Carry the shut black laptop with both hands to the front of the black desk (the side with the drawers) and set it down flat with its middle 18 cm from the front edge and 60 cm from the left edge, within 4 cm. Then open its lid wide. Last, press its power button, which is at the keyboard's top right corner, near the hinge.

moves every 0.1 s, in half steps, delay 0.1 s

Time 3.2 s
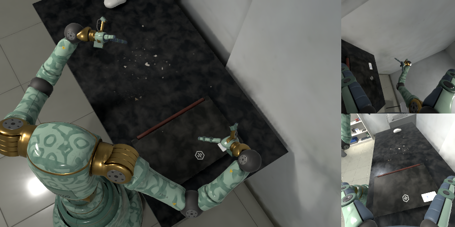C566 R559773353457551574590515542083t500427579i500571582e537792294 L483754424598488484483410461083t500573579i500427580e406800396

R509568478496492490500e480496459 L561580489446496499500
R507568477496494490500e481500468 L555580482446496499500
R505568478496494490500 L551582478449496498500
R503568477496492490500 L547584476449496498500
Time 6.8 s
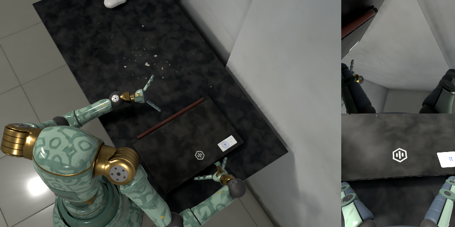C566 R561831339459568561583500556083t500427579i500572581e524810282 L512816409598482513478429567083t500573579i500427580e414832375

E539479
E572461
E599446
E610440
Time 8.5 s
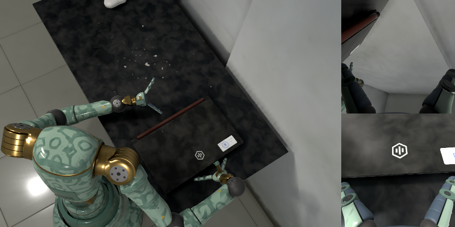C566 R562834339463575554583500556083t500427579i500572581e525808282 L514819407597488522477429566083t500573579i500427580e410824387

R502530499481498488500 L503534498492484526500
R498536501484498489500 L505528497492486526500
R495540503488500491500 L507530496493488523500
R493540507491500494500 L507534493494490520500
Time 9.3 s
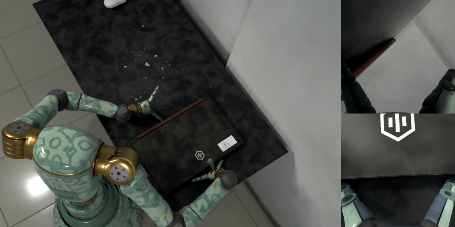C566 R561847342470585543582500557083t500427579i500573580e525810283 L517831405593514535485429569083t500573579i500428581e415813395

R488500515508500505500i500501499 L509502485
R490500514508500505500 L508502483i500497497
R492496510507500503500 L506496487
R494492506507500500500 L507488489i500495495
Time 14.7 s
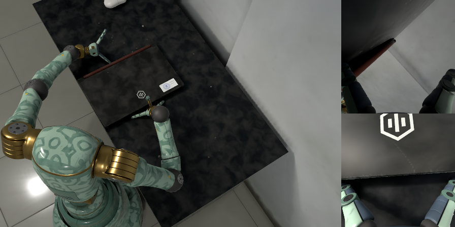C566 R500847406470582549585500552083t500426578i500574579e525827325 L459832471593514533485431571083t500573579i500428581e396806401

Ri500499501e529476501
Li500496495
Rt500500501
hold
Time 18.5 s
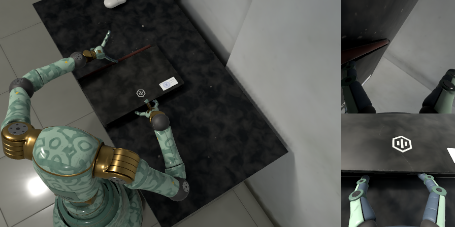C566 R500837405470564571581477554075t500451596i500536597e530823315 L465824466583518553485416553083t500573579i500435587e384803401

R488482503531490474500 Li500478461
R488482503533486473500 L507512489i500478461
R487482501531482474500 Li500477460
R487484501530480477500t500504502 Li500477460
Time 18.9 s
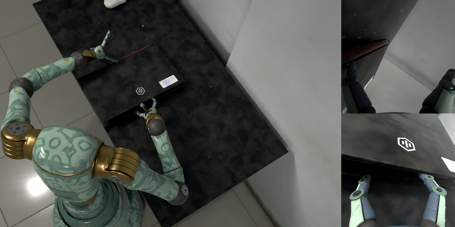C566 R498835405474554580571454554071t500452596i500533597e529822311 L464824466583518553485416553083t500573579i500435587e384803401

R491488501523482484500i500501500 L491492482496502500500i500477460
R494494499512486493500t500505501i500506500 L464458473488506503500i500477460
R496494498503490498500t500504500i500508500 L430446456479510504500i500479462
R496494498i500508499 L404458440469512507500i500492487
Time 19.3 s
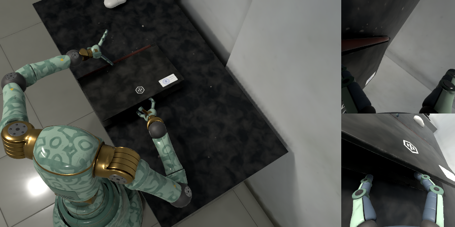C566 R498834404470548582563446555065t500455597i500531598e531820309 L460819462584523549488419558083t500573579i500425578e378797402

Rt500502499i500511499 L398476427464516510500i500499498
Rt500502499i500513498 L403484419462516512500i500501501
Ri500514498 L432498406462516512500i500501501
Ri500516497 L469516390464516510500i500501501
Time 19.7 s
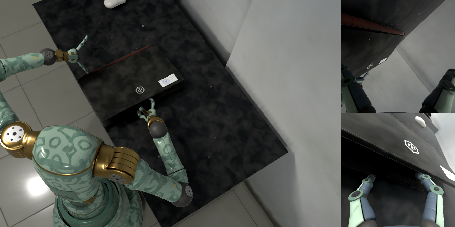C566 R498835404469548582563446556063t500458596i500532598e533818310 L439815443586542528503440580083t500573579i500427580e356775392

Ri500518496 L492528380464516510500
Ri500519495 L498532379467516511500
Ri500521495 L498532379467516511500
Ri500522494 L498530379467516511500
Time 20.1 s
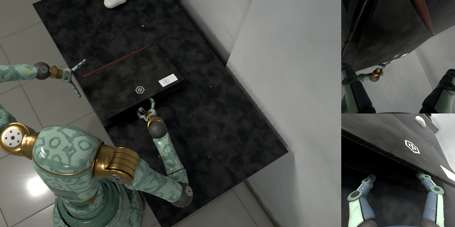C566 R498835404469548582563446556064t500458596i500533598e532818310 L438821420585552509515460590083t500573579i500429582e352771389

Ri500523493e500500504 L502532379467516511500e498500497
Ri500523492 L508534380466516509500e506514506
Ri500524491 L513536381466516509500e511522514
Ri500524491 L516536382467516511500e519524523
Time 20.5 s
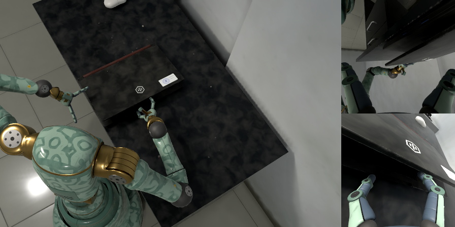C566 R498835404469549582563446556068t500458596i500537598e532819310 L439829391580558482530489595083t500573579i500429582e352771389

Ri500524491 L522536388469514510500e539526537
Ri500523491 L532536400470514509500e566526553
Ri500523491 L545528439478510506500e573526554
L555518494490504504500
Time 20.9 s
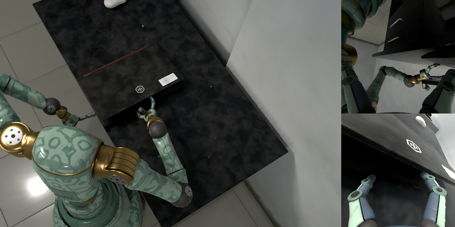C566 R498835404469549582563446556071t500458596i500540597e532818310 L446837371573557463539510592083t500573579i500429582e364776398

Ri500522490 L544512518
L521512511
L504510502
L497510499
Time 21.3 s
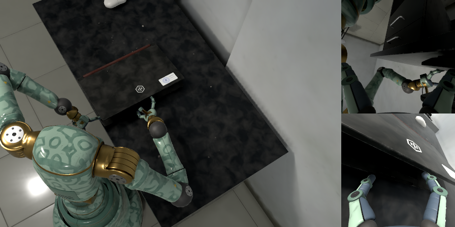C566 R498835404469549582563446556073t500458596i500542597e532818310 L452839374573557462539511591083t500573579i500429582e370780402

Ri500520491 L497510499
L499510498
L498512497
L499514494
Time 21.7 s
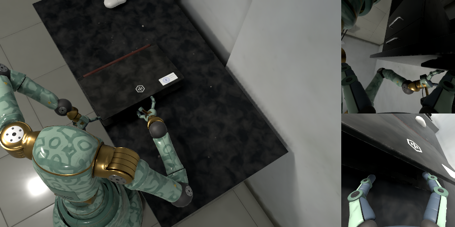C566 R498835404469549582563446556074t500458596i500543597e532818310 L452840374573557463540508591083t500574578i500428581e370780402

Ri500518492 L500512493t500499501
hold
hold
Lt500499501
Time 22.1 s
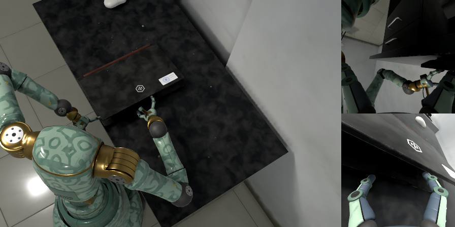C566 R498835404469548582563446556074t500458596i500543597e532818310 L452841374574558464539506592083t500573579i500428581e371779402

Rt500501501i500515494 Lt500499501
R489488505503500501500t500503501i500499500
R476478518505500504500t500503501i500495501
R465464519503500508500i500494501
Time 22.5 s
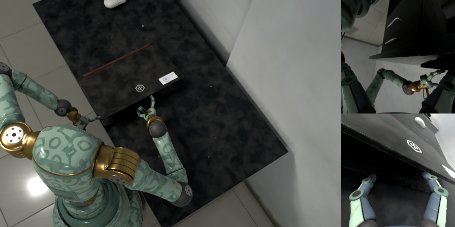C566 R496833406468547582564447555067t500461597i500538597e531820312 L452841374574558465539506592083t500574579i500428581e371779402

R460450511498498513500t500502500i500497500
R455436504496498517500t500502500i500499500 Lt500498502
R448426504495498519500t500503500i500499500 L502510487
R440418509495500522500t500499499i500506499 L503510486
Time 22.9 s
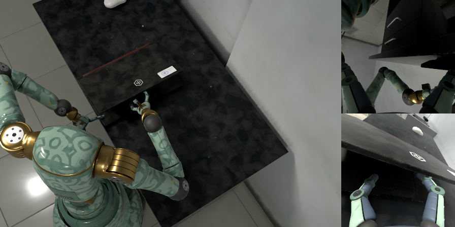C566 R488821408462544581571457556059t500463597i500532598e529824319 L452841374574558465539506592083t500573579i500428581e371779402

R433414513496500524500i500508498 L504510483
R431412522495500526500i500508498 L504510483
R432414528495498526500t500499500i500506499 L506510482
R436420537495498526500e449500612 L505510481
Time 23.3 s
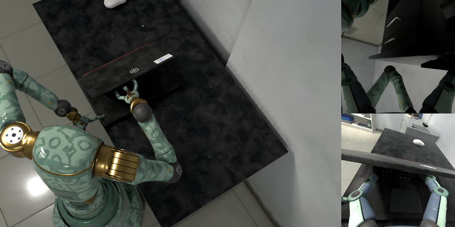C566 R475803412455539580579475556070t500461596i500542596e521827339 L452841374574558466538506592083t500574579i500428581e373777403

R441426549495498526500e444492607 L505510481
R443432556496496528500i500497501e443484599 L505510481
R442440562496496528500i500494501e442480585 Lt500498503
R442450566500498523500i500492502e442478574
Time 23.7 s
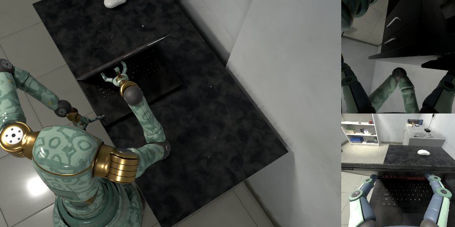C566 R463790424447531579582496557075t500461596i500547594e510825359 L452841374574558466538505592083t500574578i500428581e374776404

R443462571505498516500i500490502e445476563
R443472575508498509500t500501500i500489503e447476552 Lt500496504
R445482579510500508500t500501501i500489503e447476544 L504510483
R444492580511500507500e449480539 Lt500496505
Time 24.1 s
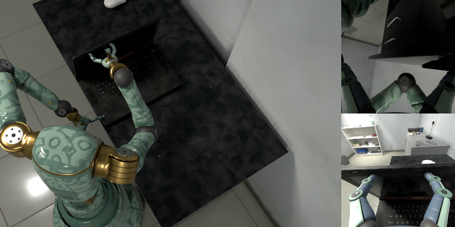C566 R453783439444522580582500557074t500460596i500545595e499820369 L452841374574558466538505592083t500574578i500428581e374777404

R444500580511500507500e448480534
R448506575509500506500
R454512566508500505500
R463514551505500504500
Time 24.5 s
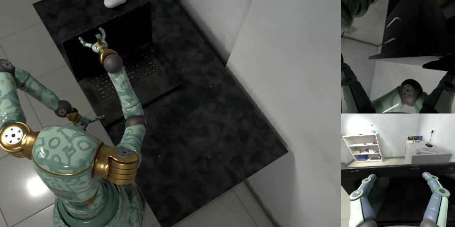C566 R443783455444513582582500557072t500459597i500542596e490816375 L452841374574558466539506592083t500574577i500428581e374777404

R470514540505500504500 Lt500495506
R479512527 Lt500494506
hold
Lt500494507
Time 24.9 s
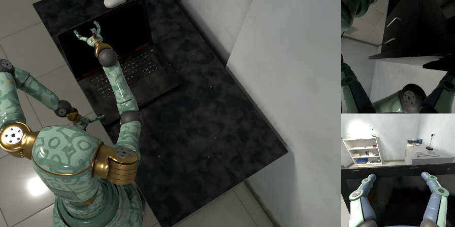C566 R439785460444510582583500556071t500459597i500541596e486815377 L452841374574558466538505592083t500574578i500428581e374777404

Lt500494506
hold
R520510483498502497500t500502501i500496502 L496494490t500493507
R559518454495504491500t500497501i500502502 L485474502
R594520454492508484500t500491500i500509500e566526466 L470460509
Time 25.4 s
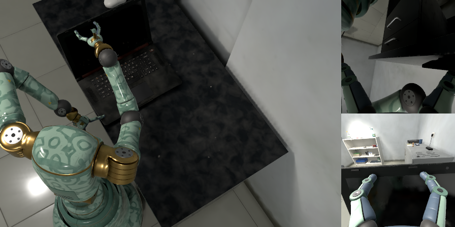C566 R442786458445512583583499556067t500461597i500538598e491818374 L451840375573558464539507592083t500571581i500428581e368778401

R614522479490512473500t500491499i500510499e572502479 L455460511t500500501
R620524503487514468500 L446466512t500504496
R623524513487516468500 L442472512t500505495
R623524513489516467500 L439474512
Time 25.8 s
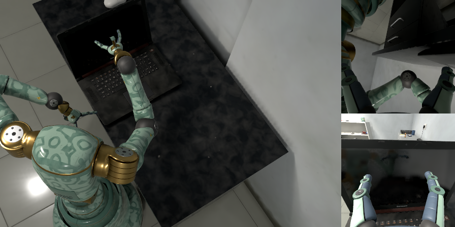C566 R467791455457528586586486548083t500451597i500548597e507816371 L441832378573557462539511591083t500570582i500428581e352779389

R622524511489516467500 L439474512
R622524511487516468500e547472492 L441476518
R622524514486516466500e538472493 L446478527
R618524516488516465500e534470498 L455480537
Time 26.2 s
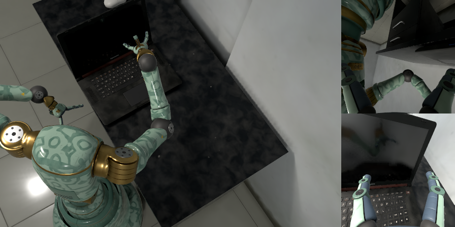C566 R490796458473542587586471541083t500451597i500549597e516811369 L429828381573557462539511591083t500573580i500428581e343778378

R618528519488518465500e527468502 L462482549
R605538536487518463500e504466518 L468484558
R582552560485520460500 L469484557
R548544555487516468500 L479488541
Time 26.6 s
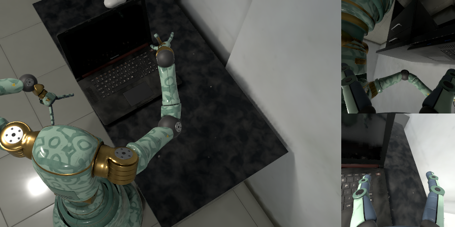C566 R518805465501556583580450533083t500451597i500549597e519802372 L420823393573557462539511591083t500573579i500428581e341776374

R519520523494508483500 L490494518
hold
hold
R501498497
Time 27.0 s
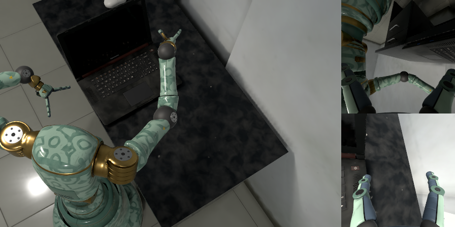C566 R522809471512559580575442531083t500451597i500549597e517800375 L417822397573557462539511591083t500573579i500428581e341776374

hold
L502500496
L504502495
hold
hold
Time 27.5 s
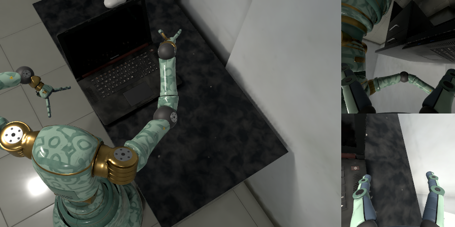C566 R522809471512559580575442531083t500451597i500549597e517800375 L418823397573557462539511591083t500573579i500428581e341776375

hold
R480530513
R457560529
R453572531e455500526
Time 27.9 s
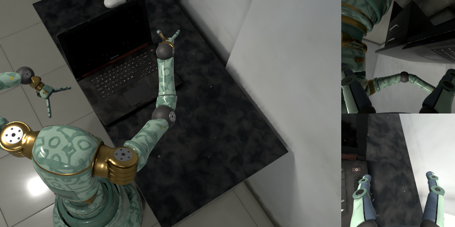C566 R519814473512559580575442531083t500451597i500549597e516800376 L418823397573557462539511591083t500573579i500428581e341776375

R464568525e461492524
R480556513e471494518
R492544503
R498530497
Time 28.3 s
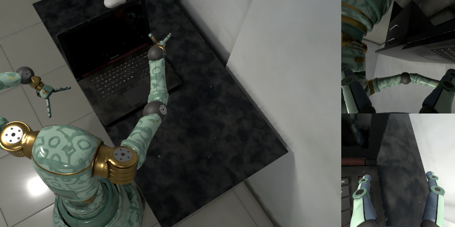C566 R513829478512559580575442531083t500451597i500549597e507801380 L418823397573557462539511591083t500573579i500428581e341776374

R500518496
R501512494
R501510494
R502512496
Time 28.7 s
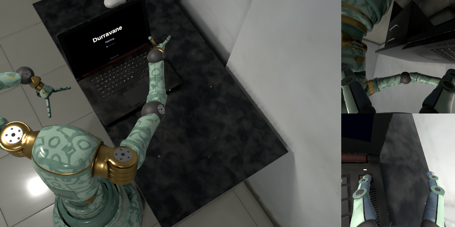C566 R512832478512559580575442531083t500451597i500549597e506801380 L418823397573557462539511591083t500573579i500428581e341776374

R502514496
Rt500498499
R503510498499500498500
R503494498
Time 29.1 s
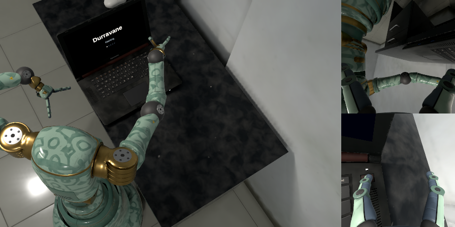C566 R512832478510559580576444532083t500453597i500549597e506801381 L418823397573557462539511591083t500573579i500428581e342776375

R502472496t500496499
R500440493t500496499
R496418486t500499500
R490416476t500501500
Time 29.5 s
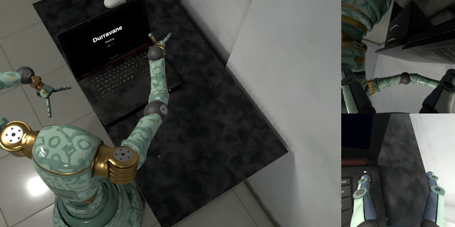C566 R512822477511559580575443532083t500448596i500549597e510799379 L418823397573557462539511591083t500573579i500428581e341776374

R484420467
R480426460t500501500
R478428457
R477430455e518494491
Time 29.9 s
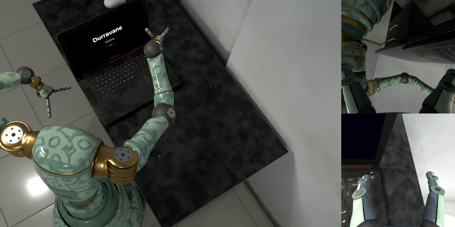C566 R508808471512559580575442532083t500450596i500549597e516798377 L418823397573557462539511591083t500573579i500428581e341776374

R478434457e511494495
R488458472 L502498499
hold
R501498497
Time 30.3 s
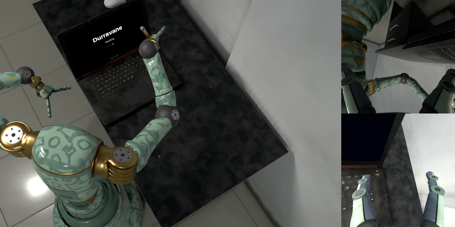C566 R505797464512559580575442531083t500450596i500549597e519797375 L418823397573557462539511591083t500573579i500428581e341776375

hold
hold
hold
R501498497
R500498496
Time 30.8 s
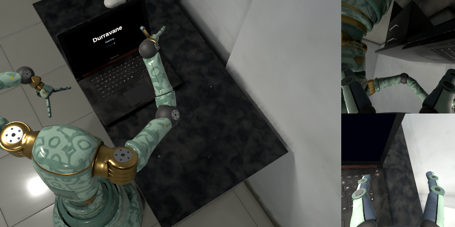C566 R505797464512559580575442532083t500450596i500549597e519797375 L418823397573557462539511591083t500573579i500428581e341776375

hold
R502498496
hold
hold
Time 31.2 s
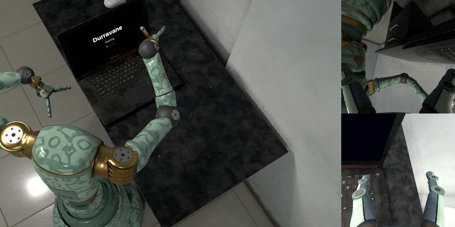C566 R505797464512559580575442532083t500450596i500549597e519797375 L418823397573557462539511591083t500573579i500428581e341776375

hold
hold
hold
hold
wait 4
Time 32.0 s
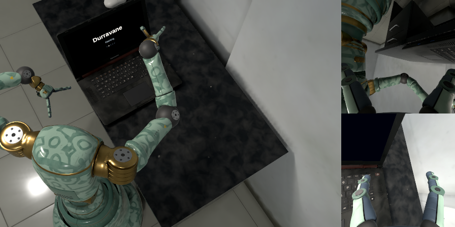C566 R505797464512559580575442532083t500450596i500549597e519797375 L418823397573557462539511591083t500573579i500428581e341776375

hold
hold
hold
hold
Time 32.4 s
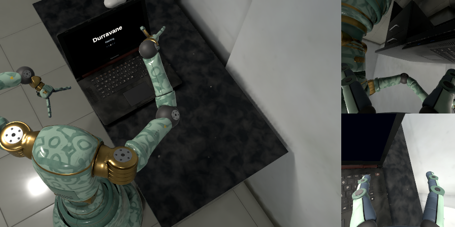C566 R505797464512559580575442532083t500450596i500549597e519797375 L418823397573557462539511591083t500573579i500428581e341776375

done
